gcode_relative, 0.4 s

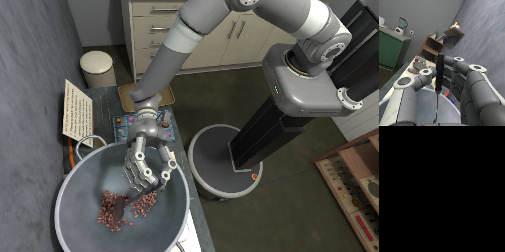R 600 377 434, -5 100 8, 90 1 44, 9, tips 0 -22 175, 30 11 178, 0 11 178, -30 10 177. Base. Camera 615 505 950, -21 -47 -86, -98 11 18

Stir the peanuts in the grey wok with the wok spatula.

G91 G1 X27.8 Y-5.3 Z-0.2 A-6.0 B-6.0 C-0.1 S0.0
